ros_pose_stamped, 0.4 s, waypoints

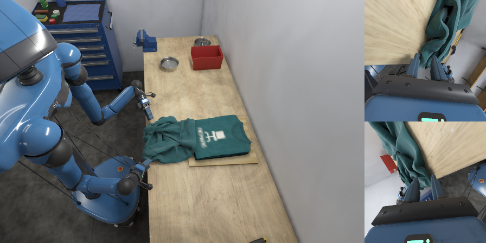R 387 -135 927, 43 71 -56, -37 -42 -83, 31. L 413 183 927, 31 -77 -55, 30 -47 83, 30. Base. Camera 485 -624 1991, 10 58 -81, 99 -13 3
right_pose: {position: {x: 0.3874, y: -0.1349, z: 0.9266}, orientation: {x: -0.837, y: 0.279, z: -0.102, w: 0.460}}
right_gripper: {position: 0.0305}
left_pose: {position: {x: 0.4128, y: 0.1828, z: 0.9268}, orientation: {x: 0.856, y: 0.211, z: 0.067, w: 0.468}}
left_gripper: {position: 0.0305}
base: {forward: 0.0000, left: 0.0000, turn_left: 0.000}

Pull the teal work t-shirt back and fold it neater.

right_pose: {position: {x: 0.4054, y: -0.1417, z: 0.9534}, orientation: {x: -0.770, y: 0.434, z: -0.088, w: 0.460}}
right_gripper: {position: 0.0335}
left_pose: {position: {x: 0.4308, y: 0.1834, z: 0.9538}, orientation: {x: 0.800, y: 0.373, z: 0.052, w: 0.467}}
left_gripper: {position: 0.0335}
base: {forward: 0.0002, left: 0.0000, turn_left: 0.000}
